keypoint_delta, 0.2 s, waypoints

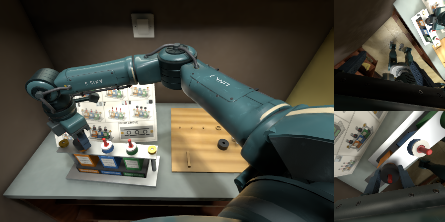R -270 398 308, 1 100 1, 81 0 -58, 42. L -381 7 17, 0 100 0, 82 0 58, 110. Base. Head -35 41. Camera 549, 0 66 75, 100 0 0

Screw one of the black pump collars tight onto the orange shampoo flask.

R500501500513499508479500491 L499500500 B500500500 E501500
